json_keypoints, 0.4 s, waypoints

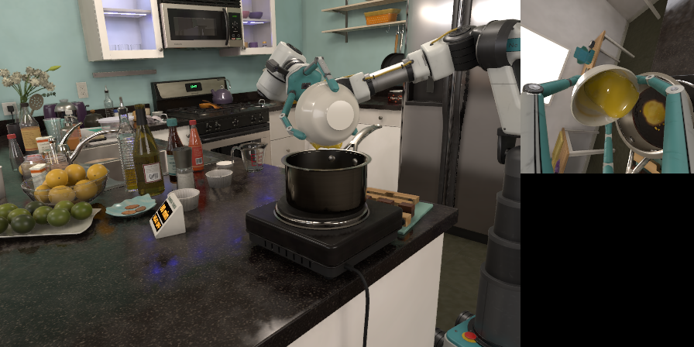R 681 -28 268, 26 89 -37, -11 -35 -93, 107, tips 0 -59 198, 50 31 199, -52 34 199. Base. Camera 1134 529 371, -45 -85 -28, -87 48 -5
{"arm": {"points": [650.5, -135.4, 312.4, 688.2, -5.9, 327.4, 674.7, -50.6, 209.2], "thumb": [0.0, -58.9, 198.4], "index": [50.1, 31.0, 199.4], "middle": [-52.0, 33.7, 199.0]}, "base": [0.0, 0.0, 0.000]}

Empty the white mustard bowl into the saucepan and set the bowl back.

{"arm": {"points": [648.3, -143.8, 302.5, 684.8, -18.3, 323.9, 676.5, -47.6, 215.9], "thumb": [0.0, -22.2, 193.9], "index": [3.6, 2.0, 189.5], "middle": [-4.1, 3.1, 189.2]}}
